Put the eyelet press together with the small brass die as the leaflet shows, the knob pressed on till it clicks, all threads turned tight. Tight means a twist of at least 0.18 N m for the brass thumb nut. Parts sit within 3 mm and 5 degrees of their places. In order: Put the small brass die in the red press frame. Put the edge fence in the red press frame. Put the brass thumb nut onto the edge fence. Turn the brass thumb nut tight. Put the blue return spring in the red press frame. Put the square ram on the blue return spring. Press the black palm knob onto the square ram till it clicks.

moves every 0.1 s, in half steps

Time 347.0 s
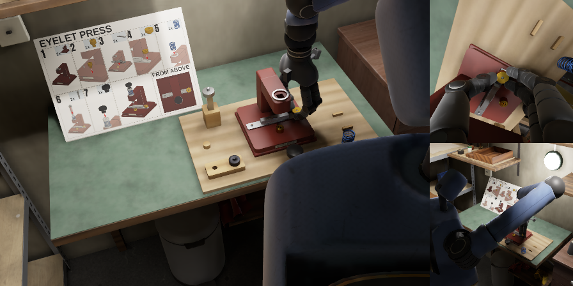C546 R536718485500600500566500425015t500480676i515519677m485517678e626576455

R499498499501520499500t500515494i500489496m500488495
R499498499500532500500t500518493i500486495m500486494
R499498499500536500500
R499498499500528500500m500486495
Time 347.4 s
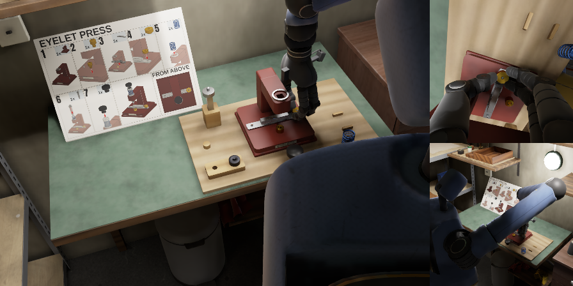C546 R536718485500600500548500412014t500480676i515518677m485517677e627578456

R499498499500516500500t500519492m500485494e501504501
Rt500517493m500486495
Rt500519492i500485494m500485494
Rt500521490i500483493m500483493
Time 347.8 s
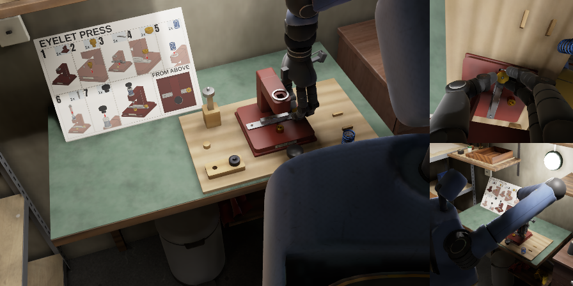C546 R536718485500600500544500410014t500481676i515518677m485517677e627578455

Rt500524489i500481492m500481492
Rt500525488i500480492m500480492
hold
hold
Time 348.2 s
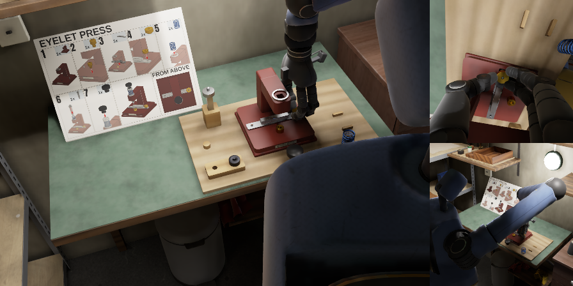C546 R536718485500600500545500410013t500481675i515518677m485516677e627578455

R499496499500514500500
R499496499500528500500
R500498497500536500500t500523490i500482493m500483493
R500498497501534499500t500517493i500487495m500487495
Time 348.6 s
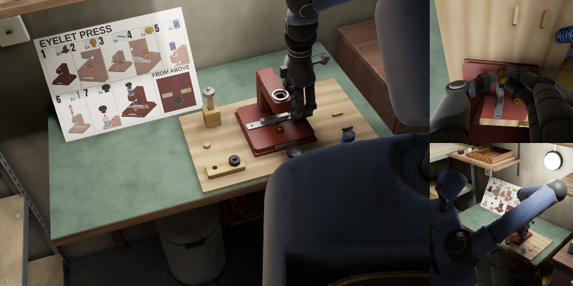C546 R536718485500600500527500404014t500481676i515518677m485516677e629580456

R499496499501522499500t500520491i500485494m500485494
Rt500523490i500483493m500483493
R499498499500502500500t500525488i500481492m500481492
hold
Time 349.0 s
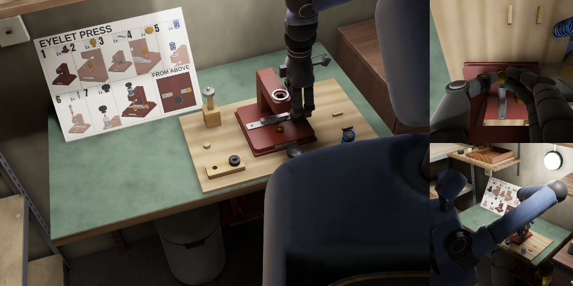C546 R536718485500600500520500402014t500481676i515518677m485516677e629581457

hold
R499496499t500513495i500490497m500490497
Rt500499500i500499500m500499500
Rt500498500i500501500m500501500
R497498497500496500500t500498500i500502500m500502500
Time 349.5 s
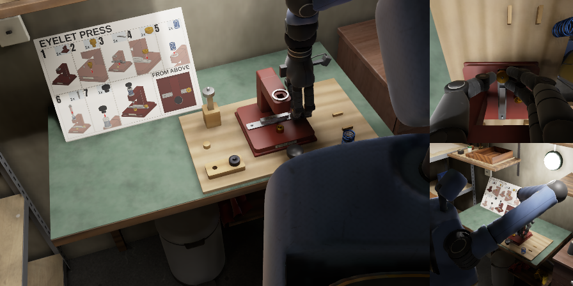C546 R536718485500600500520500402018t500478676i515520678m485518678e629581457

R497498497500472500500i500502499m500502499
R497498497500444500500t500499500e486482494
R496498498500430500500
R496498498500432500500m500502500
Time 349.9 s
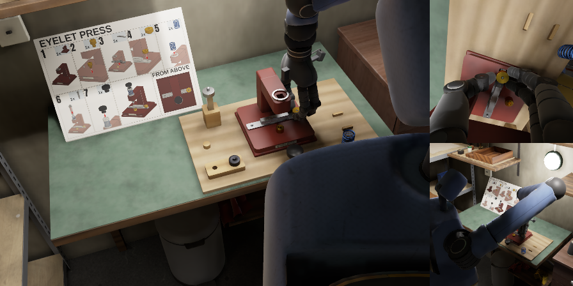C546 R536718485500600500556500417021t500477676i515521677m485519677e627577455

R497498497500458500500t500501500
Rt500500499i500501501m500502501
R499498499500498500500t500499500
R499498499t500499500
Rm500501500
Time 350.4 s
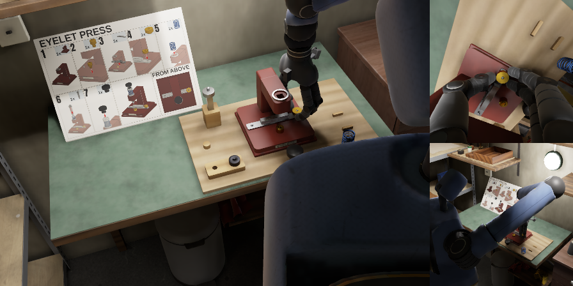C546 R536718485500600500566500425023t500477676i515522678m485522678e626576455

hold
Rt500499501m500501500
Ri500501500
Rt500503500i500497500m500496500
Rt500505500i500496500m500495500
Rt500505500i500496500m500495500
Rt500499500i500496500m500495500
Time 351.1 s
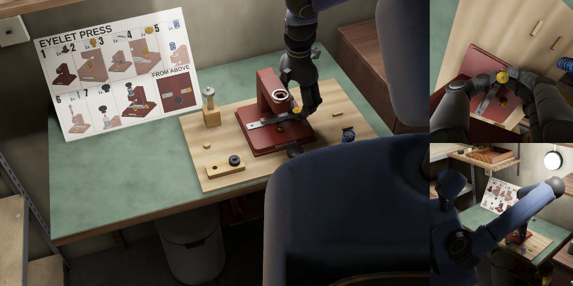C546 R536718485500600500566500425018t500478677i515519678m485518679e626576455

Rt500505498i500497499m500496498
Rt500516494i500489496m500489496
Rt500526488i500482492m500482492
Rt500527487i500480492m500481492
R500498497500502500500i500479491m500480491
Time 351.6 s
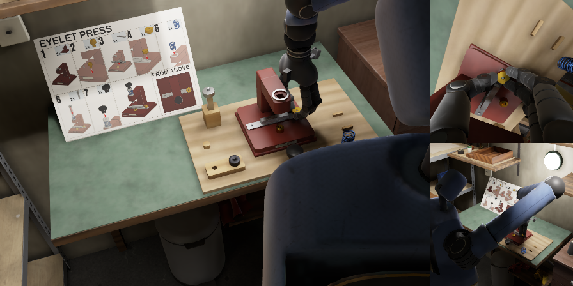C546 R536718485500600499566500425013t500481676i515518677m485516677e626576455

R500496497500514500500
R500496497501528499500i500480492m500481492
R499496499501534499500e504510504
R497496497500532500500
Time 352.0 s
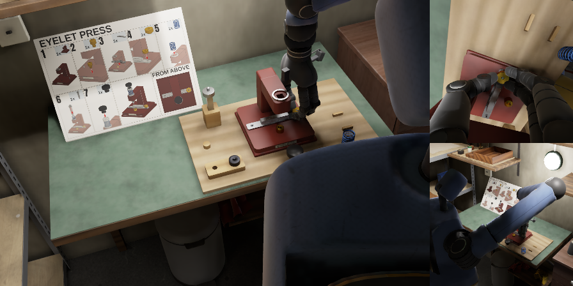C546 R536718485500600500553500415012t500482676i515516677m485516677e627577455

R497496497500522500500
hold
hold
hold
hold
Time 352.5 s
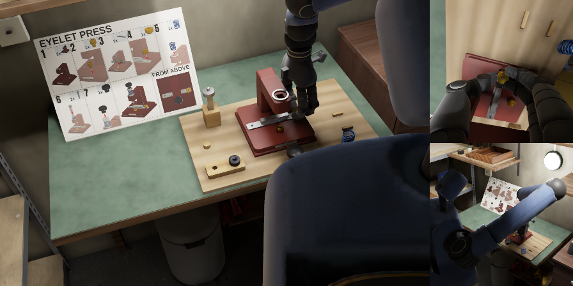C546 R536718485500600500545500411012t500482676i515516677m485516677e627578456

R497496497500516500500
R497496497500530500500
R497496497500536500500
R497496497500534500500
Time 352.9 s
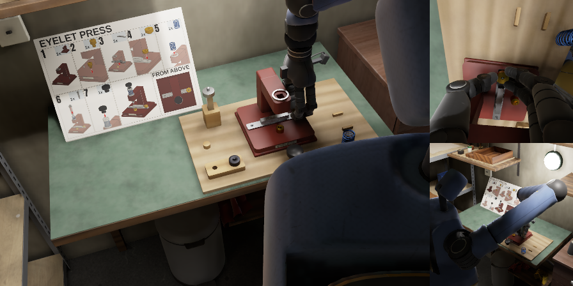C546 R536718485500600500530500405012t500481676i515516677m485516677e629580456

R497496497500522500500e503506503
R497496497500510500500
hold
hold
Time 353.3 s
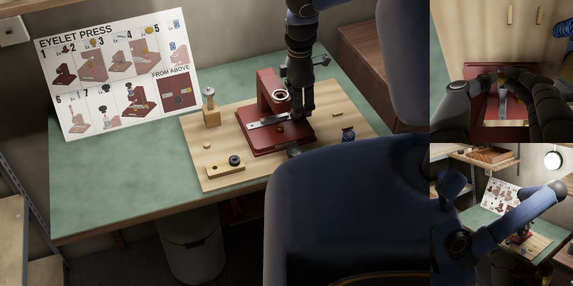C546 R536718485500600500521500402012t500481676i515515677m485516677e629580457

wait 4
Rt500514495i500491497m500490497
R497494497t500501500i500499500m500499500
Rt500499500i500501500m500501500
R496498498500496500500t500498499i500503499m500502499
R496498498500472500500t500498499i500503499m500503499
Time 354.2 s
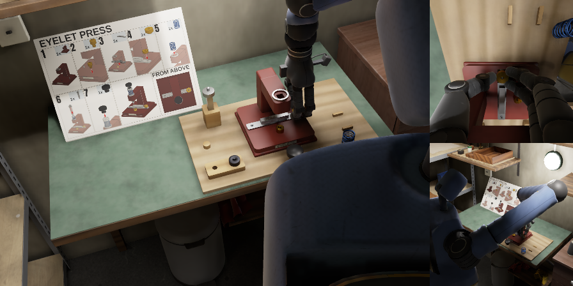C546 R536718485500600499524499403017t500478676i515518677m485518677e629580456

R496498498500446500500
R496498498503432500500t500499500i500501500
R497498497500432500500t500501500e483478491
R499498499500456500500t500501500
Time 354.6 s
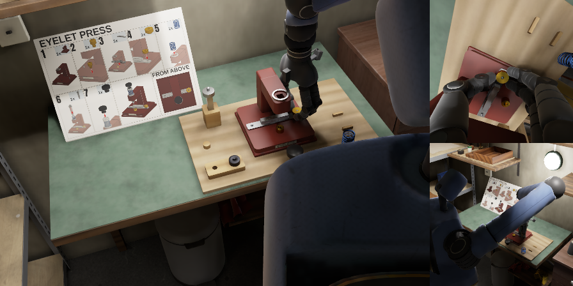C546 R536718485500600500564500423020t500478676i515521677m485520677e626576455

hold
R499498499
Ri500498500
R499498499500500500500
hold
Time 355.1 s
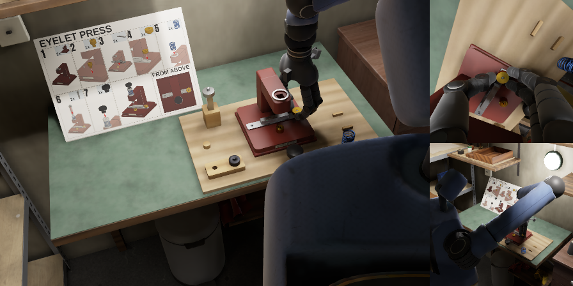C546 R536718485500600500566500425020t500478676i515520677m485520677e626575454

hold
R497498497t500503501i500501501m500497501
Ri500502501
Rt500498501m500497501
Rt500504498i500495499m500498499
Rt500515494i500487496m500490496
Rt500520491i500484494m500486494
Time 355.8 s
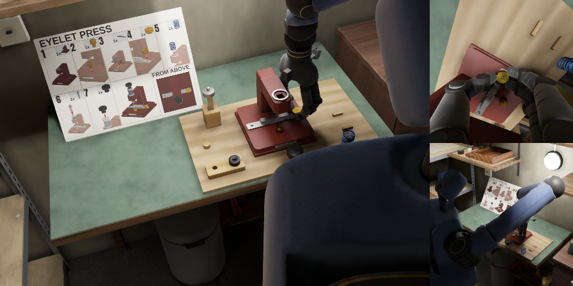C546 R536718485500600500566500425016t500480676i515520678m485518678e626575454

R499498499500508500500i500486495
R499498499500522500500t500519491i500484494m500485494
R499496499500532500500t500522490i500482493m500483493
R499496499501536499500t500524489i500481492m500481492
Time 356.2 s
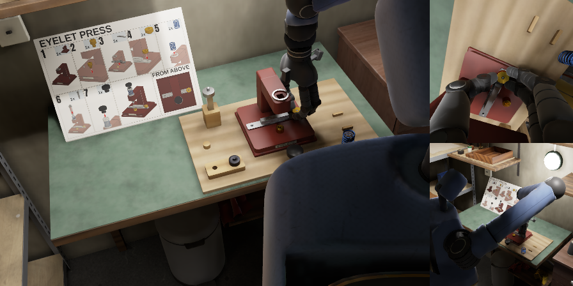C546 R536718485500600500556500417014t500481676i515519678m485517677e627577455

R500498497501530499500t500526488i500480492m500481492
Ri500479492
Rm500484493
hold
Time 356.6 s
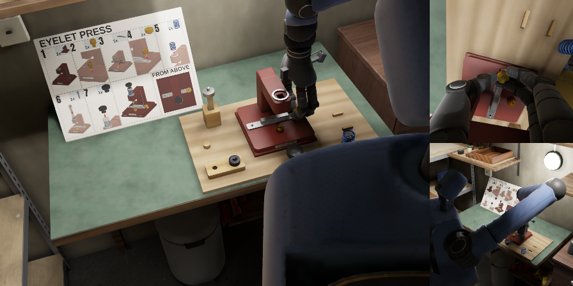C546 R536718485500600500545500411013t500481676i515518678m485515677e627578456

hold
hold
R500496497500516500500
R500496497500530500500
R500498497500536500500e505514506
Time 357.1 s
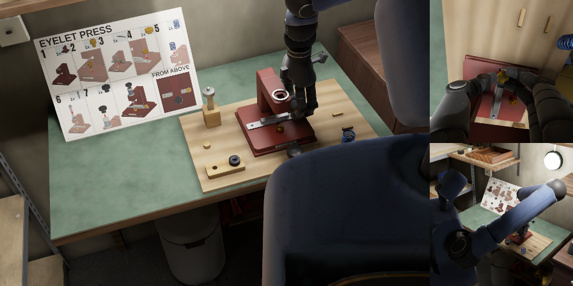C546 R536718485500600500536500407012t500481676i515517677m485515677e628579456

R499498499500534500500
R497496497500524500500
Ri500484493m500482493
hold
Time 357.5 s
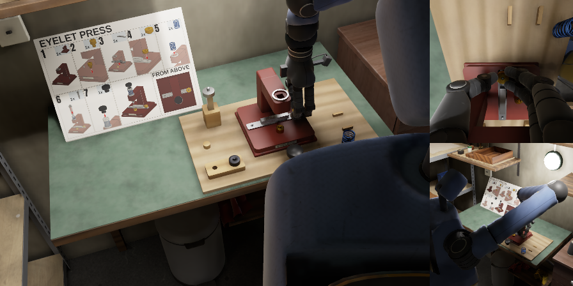C546 R536718485500600500520500402012t500482676i515515677m485517677e629581457

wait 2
Rt500513495i500492497m500490497
Rt500501500i500499500m500499500
Rt500499500i500501500m500501500
R496498498500496500500t500498500i500503500m500503500
R496498498500472500500t500498499i500503499
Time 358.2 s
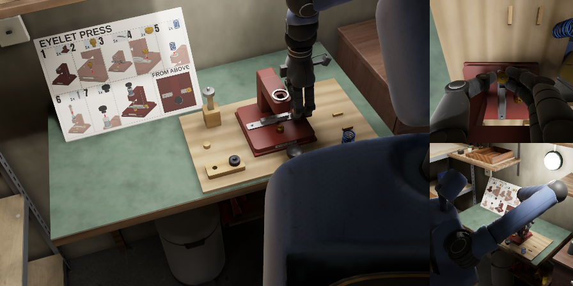C546 R536718485500600500523500403017t500479676i515518678m485519677e629581457

R496498498500444500500m500502500
R496498498500430500500i500501500e482476492
R496498498500432500500
R497498497500458500500
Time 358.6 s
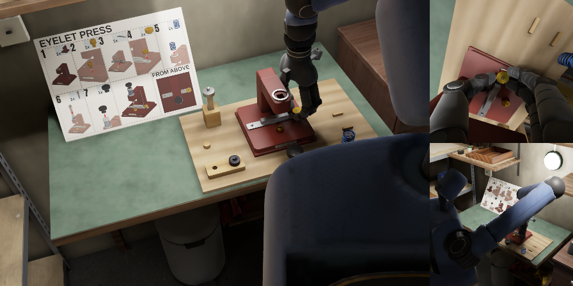C546 R536718485500600500565500424021t500478675i515521678m485520677e626576455

R499498499501484501500t500501500
Ri500498499
hold
Ri500498499
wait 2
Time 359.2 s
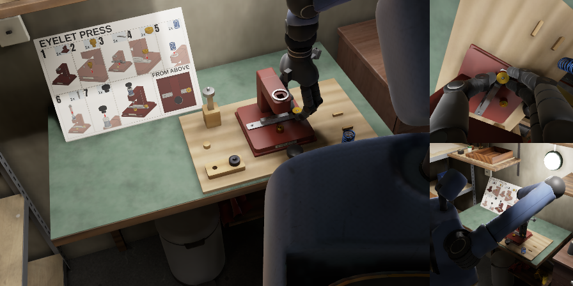C546 R536718485499600500566500425019t500478675i515520677m485520677e626576455

Rt500502501i500502501m500496501
hold
Rt500498501m500500501
Rt500508497i500493498m500494497
Rt500518492i500485495m500486494
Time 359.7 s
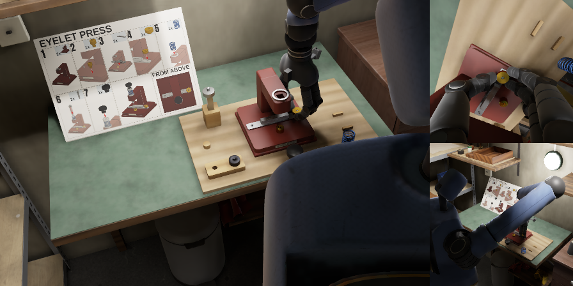C546 R536718485499600500566500425018t500479676i515521678m485519678e626575455

Rt500526488i500480492m500480491
R499496499500508500500
R499496499500522500500i500481492m500479491
R499496499500532500500i500481493
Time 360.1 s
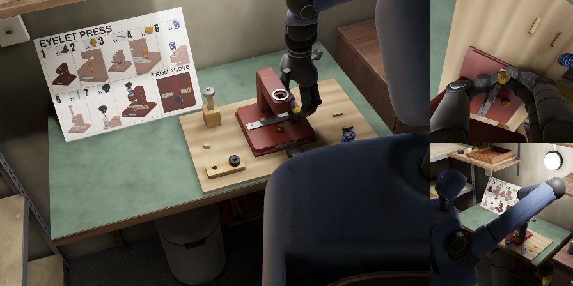C546 R536718485499600500559500419013t500482675i515518677m485518677e627576455

R499496499501536499500
R497496497501530499500
R497496497
R497496497500506500500
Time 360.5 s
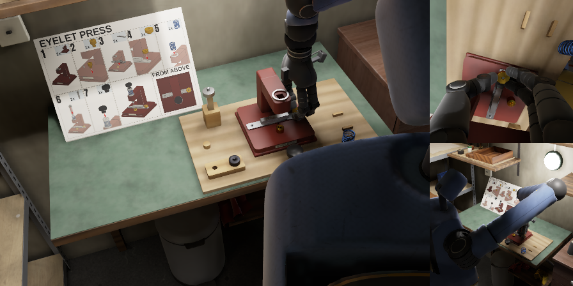C546 R536718485500600500546500411014t500482675i515518677m485518677e628578456

hold
hold
hold
R499496499500516500500
R499496499500530500500e504510504
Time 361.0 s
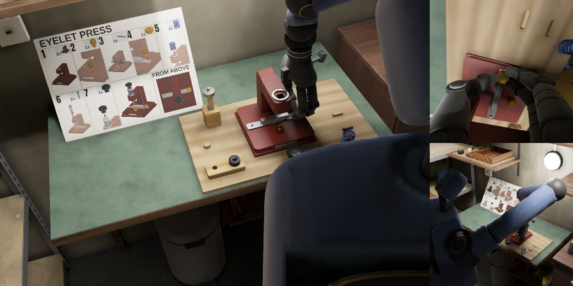C546 R536718485500600500542500409014t500481675i515518677m485518677e628579456

R499496499500538500500
R499496499500536500500
R497496497500524500500
R497496497
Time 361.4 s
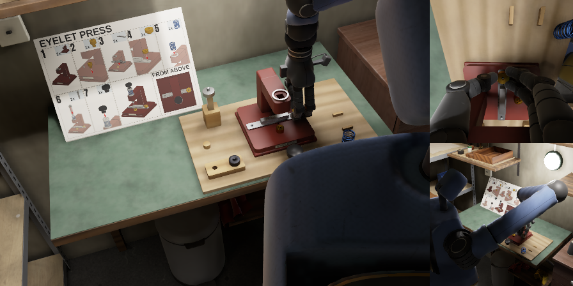C546 R536718485500600500521500402013t500481675i515517677m485518677e629581457

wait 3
Rt500513495i500491497m500489497
Rt500499500i500499500m500499500
Rt500499500i500501500m500501500
R496498498500496500500t500498500i500503500m500502500
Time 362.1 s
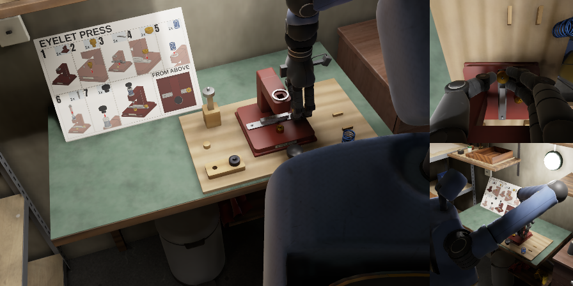C546 R536718485500600500520500402017t500479676i515518678m485519678e629581457

R496498498500472500500m500502499
R496498498500444500500e486484494
R496496496500430500500t500500499
R496496496500432500500i500499499
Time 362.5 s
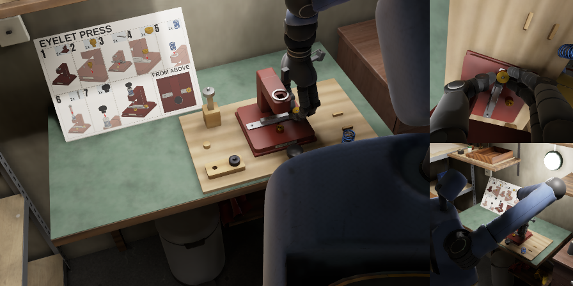C546 R536718485500600500551500414020t500478676i515521678m485521677e627577455

R497498497500456500500
hold
hold
hold
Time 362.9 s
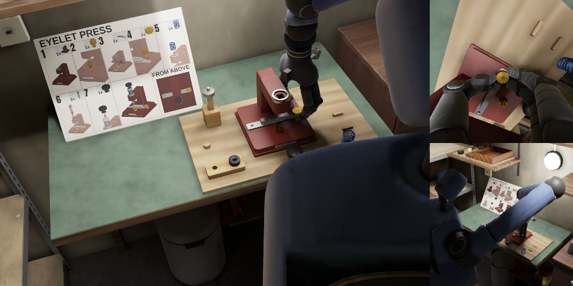C546 R536718485500600500566500425020t500478675i515520677m485521677e626576455

hold
Rt500502501i500498501m500497501
hold
Rt500502501i500502501m500496501
Rt500498501m500495500
Rm500494500
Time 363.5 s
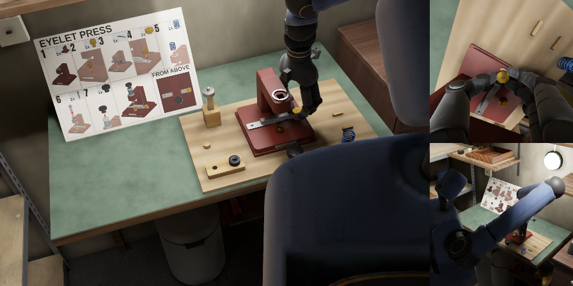C546 R536718485500600500566500425018t500479677i515521678m485518679e626576455

Rt500505498i500495498m500496498
Rt500512496i500489497m500492496
Rt500513495i500489497m500491496
R499496499500508500500t500514494i500490496m500489495
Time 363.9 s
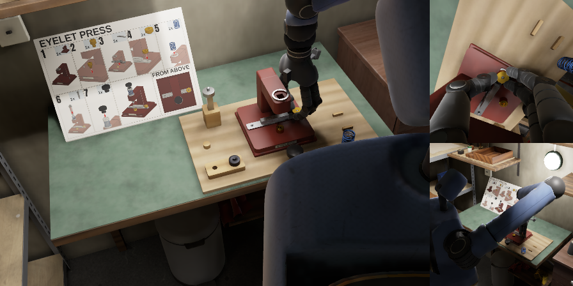C546 R536718485500600500566500425014t500481676i515518677m485516678e626576455

R499496499500522500500t500516493i500488496m500487495e503506503
R499496499500532500500t500517492i500487495m500486494
R499496499501536499500t500519492i500487495m500485494
R499496499501528499500t500521490i500485494m500482492
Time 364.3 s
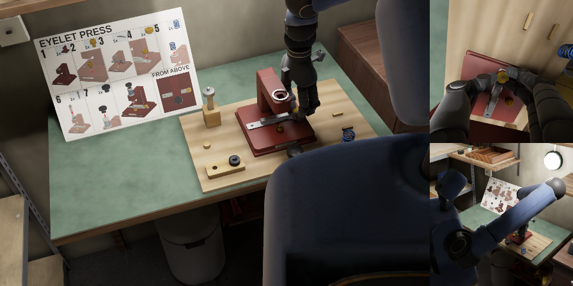C546 R536718485500600500551500414013t500481676i515517677m485516678e627577455

R499496499500516500500t500524488i500483493m500480491
Rt500525488m500479491
Ri500483493
hold
hold
hold
hold
hold
R499494499
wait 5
Rt500513495i500491497m500489496
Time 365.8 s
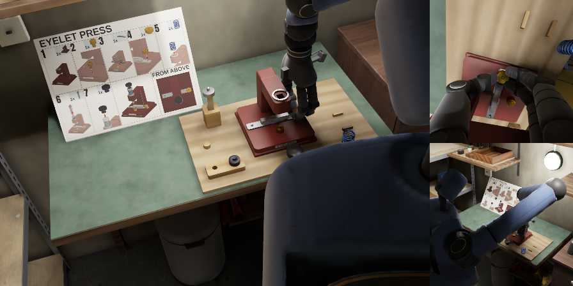C546 R536718485500600500546500411013t500482676i515517677m485516678e628578456

R499492499t500500499i500499500m500499500
Rt500499500i500501500m500501500
Rt500498500i500503500m500502500
R497496497t500498500m500502499
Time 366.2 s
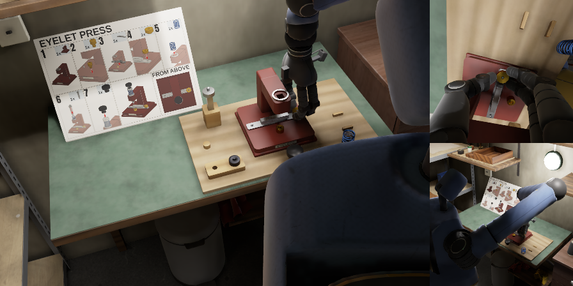C546 R536717485500600500545500411018t500479676i515519678m485519679e628578456

hold
Ri500501499
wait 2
R497500497t500501500
hold
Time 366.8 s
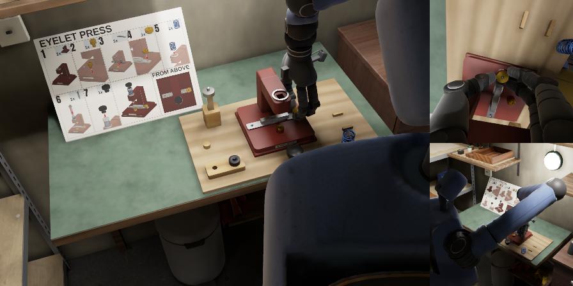C546 R536717485500600500544500410020t500478676i515521677m485520678e628578456

hold
hold
R499488499t500490500i500509501m500510500
R502476496t500487500i500510501m500511500
R516466485500502500500t500490500i500508501
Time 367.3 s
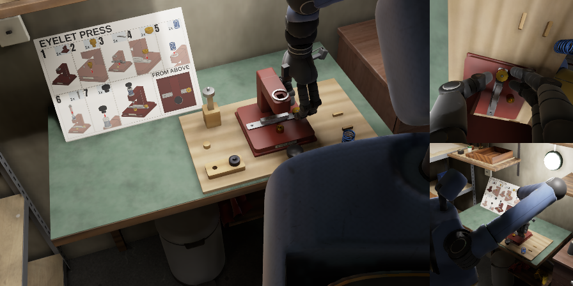C546 R536714485500600500544500410038t500468676i515529677m485529678e628577455

R534464469500506500500t500497500
R557470453500510500500e562478476
R572482440500514500500i500501500e573482474
R578490434500516500500e581490473
